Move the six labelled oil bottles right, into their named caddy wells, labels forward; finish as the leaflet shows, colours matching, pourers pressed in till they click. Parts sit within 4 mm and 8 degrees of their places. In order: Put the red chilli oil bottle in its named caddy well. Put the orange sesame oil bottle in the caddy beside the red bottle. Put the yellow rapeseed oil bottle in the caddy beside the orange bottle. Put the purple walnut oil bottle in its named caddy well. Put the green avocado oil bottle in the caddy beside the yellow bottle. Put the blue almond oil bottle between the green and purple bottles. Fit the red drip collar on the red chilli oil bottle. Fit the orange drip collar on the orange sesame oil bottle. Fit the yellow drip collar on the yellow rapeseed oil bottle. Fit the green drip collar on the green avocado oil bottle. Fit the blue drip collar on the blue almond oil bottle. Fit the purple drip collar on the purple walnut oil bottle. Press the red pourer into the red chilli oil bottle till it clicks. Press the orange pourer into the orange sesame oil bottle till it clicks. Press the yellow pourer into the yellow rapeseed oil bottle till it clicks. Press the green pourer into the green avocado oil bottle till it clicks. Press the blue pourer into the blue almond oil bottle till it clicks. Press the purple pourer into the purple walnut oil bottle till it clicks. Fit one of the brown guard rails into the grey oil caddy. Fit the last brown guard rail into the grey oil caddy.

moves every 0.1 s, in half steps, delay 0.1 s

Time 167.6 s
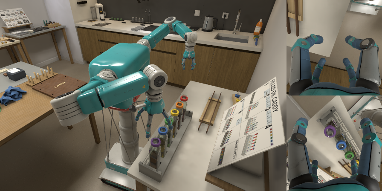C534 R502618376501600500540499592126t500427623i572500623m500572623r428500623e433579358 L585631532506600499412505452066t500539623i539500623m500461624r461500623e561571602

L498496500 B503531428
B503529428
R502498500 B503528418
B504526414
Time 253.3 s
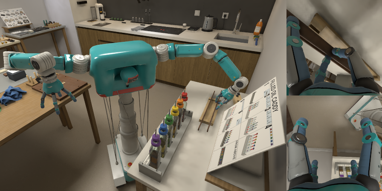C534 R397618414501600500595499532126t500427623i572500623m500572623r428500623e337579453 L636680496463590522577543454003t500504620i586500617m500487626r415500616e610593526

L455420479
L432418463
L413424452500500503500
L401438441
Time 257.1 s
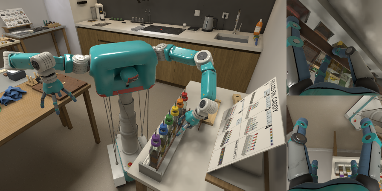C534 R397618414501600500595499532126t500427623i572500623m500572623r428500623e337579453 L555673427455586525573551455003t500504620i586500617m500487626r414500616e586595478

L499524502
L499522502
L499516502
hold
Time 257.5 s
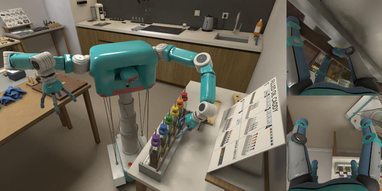C534 R397618414501600500595499532126t500427623i572500623m500572623r428500623e337579453 L555678427455586525573551455003t500504620i586500617m500487626r414500616e585598477

hold
hold
Lt500497501i501500499m500494500r502500502
Lt500496501i503500497r504500503
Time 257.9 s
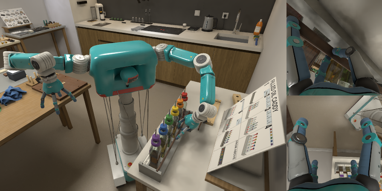C534 R397618414501600500595499532126t500427623i572500623m500572623r428500623e337579453 L555679427455586525573551455003t500504620i586500616m500487626r414500615e585598477

Lt500494500i505500496m500494500r505500504
Lt500496500i503500497m500494500r506500504
L497498503t500499499i498500501m500493500
Lt500502499i496500503m500491501r502500501
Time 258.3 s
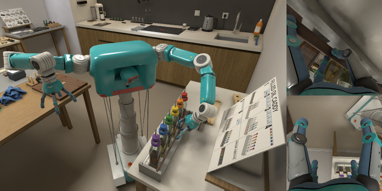C534 R397618414501600500595499532126t500427623i572500623m500572623r428500623e337579453 L555679427456586525574551455006t500500622i590500613m500481625r418500619e585598477

Lt500505498i496500503m500490501r498500498
Lt500507498m500490501r495500496
Lt500506499
Lt500500501r494500495
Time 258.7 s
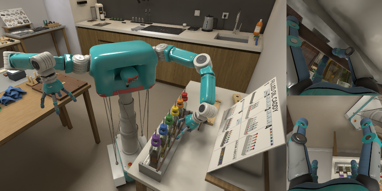C534 R397618414501600500595499532126t500427623i572500623m500572623r428500623e337579453 L555679427455586525574551456022t500505619i586500616m500470626r416500617e585598477

Lt500497501i499500501r494500495
Lt500496501i498500501r495500497
Lt500497500i497500502r499500500
L500494500i496500502r503500503
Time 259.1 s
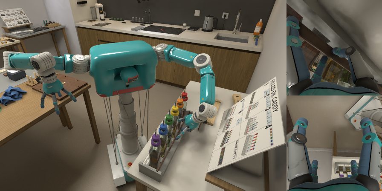C534 R397618414501600500595499532126t500427623i572500623m500572623r428500623e337579453 L555679427455586525573551455023t500504621i585500616m500467627r410500613e585598477

L502488501t500498500r505500504
L503484500t500498499
L503482500i500500501
L507480498i502500499
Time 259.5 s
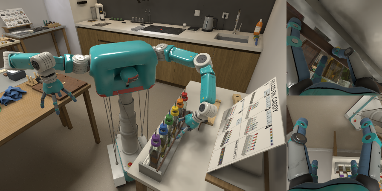C534 R397618414501600500595499532126t500427623i572500623m500572623r428500623e337579453 L555677427455586525573551455021t500502620i582500618m500467627r414500616e585597478

L508478496t500501500m500499498
L507474498m500497498
L503464500i501500499
L504438498m500498498
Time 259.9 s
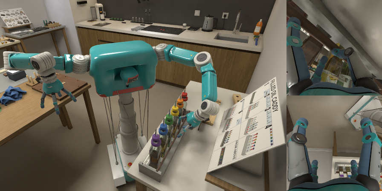C534 R397618414501600500595499532126t500427623i572500623m500572623r428500623e337579453 L557672426455586525573551455022t500502620i584500617m500466625r415500617e586594478

L507412495
L510398490500506500500
L516396487502516501500
L521402481500540500500
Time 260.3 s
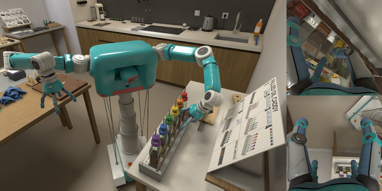C534 R397618414501600500595499532126t500427623i572500623m500572623r428500623e337579453 L559654424456586526572551453024t500502620i584500617m500465623r415500617e585585479

L522416479498562499500
L522428479498578499500
L522438482500582497500
L520454488500568497500
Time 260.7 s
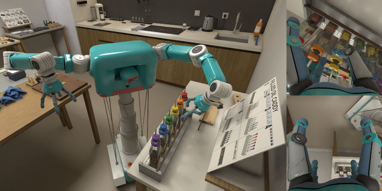C534 R397618414501600500595499532126t500427623i572500623m500572623r428500623e337579453 L564636420473586543543550425024t500502620i585500617m500465623r415500617e570585468

L516470493500550500500e439494473
L515476497500540500500e444484480
L514474496498538499500e449486484
L521470497497550500500e462486489
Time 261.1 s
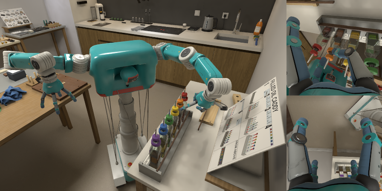C534 R397618414501600500595499532126t500427623i572500623m500572623r428500623e336579453 L568630418492587549512550414024t500502620i585500617m500465623r415500617e557583463

L535462498497570500500e486466507
L545464508497580500500e520436527
L543474520497578500500
L540488530497574500500
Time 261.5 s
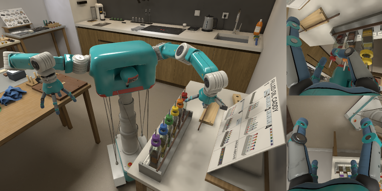C534 R397618414501600500595499532126t500427623i572500623m500572623r428500623e337579453 L577623419516588545468548418024t500502620i585500617m500465623r415500617e560570468

L539498537497574500500e559430567
L538506545499578502500e573446575
L540516549499582502500e582464583
L542522550497582503500e578474588
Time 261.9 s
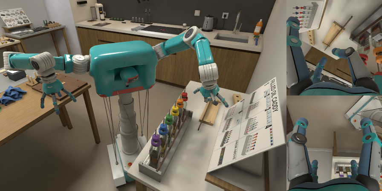C534 R397618414501600500595499532126t500427623i572500623m500572623r428500623e337579453 L586624426538588528428547449024t500502620i585500617m500465623r415500617e574558484

L543532548497568503500e570490578
L543540543499552502500e568514566
L533538532502532501500e551524545
L523526522502514501500
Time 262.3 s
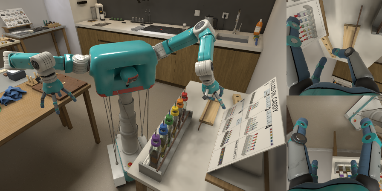C534 R397618414501600500595499532126t500427623i572500623m500572623r428500623e337579453 L595631435545589507412546486024t500502620i585500617m500465623r415500617e588559498

L511510512500504500500
L503502505
hold
hold
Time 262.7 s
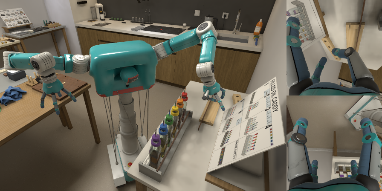C534 R397618414501600500595499532126t500427623i572500623m500572623r428500623e337579453 L598634437546589505412546489024t500502620i585500617m500465623r415500617e590560500

hold
B492500507
B478500522
L498494512 B464499538
R498494511 L498492514 B455500548
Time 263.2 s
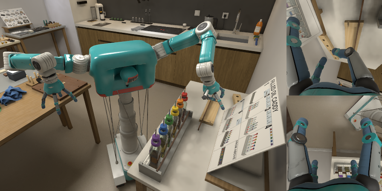C534 R399618416501600500594499535126t500427623i572500623m500572623r428500623e337579455 L599635447545589508412546486024t500502620i585500617m500465623r415500617e587560515

B454501551
B461502549
B474502541
hold
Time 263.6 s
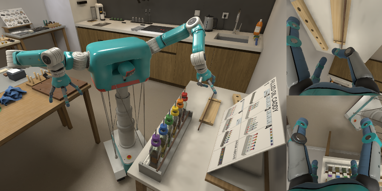C534 R403617428501600499589499545126t500427623i572500623m500572623r428500623e339579457 L599634479544589512414546477024t500502620i585500617m500465623r415500617e582560542

hold
R499500496 L501500492
R495496504
hold
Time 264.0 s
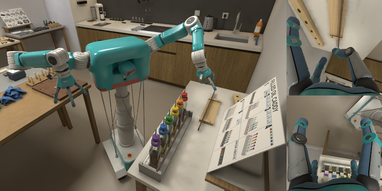C534 R407618426501600500588499548126t500427623i572500623m500572623r428500623e340579455 L601635484544589514415546474024t500502620i585500617m500465623r415500617e581560545

L498496504
hold
hold
hold
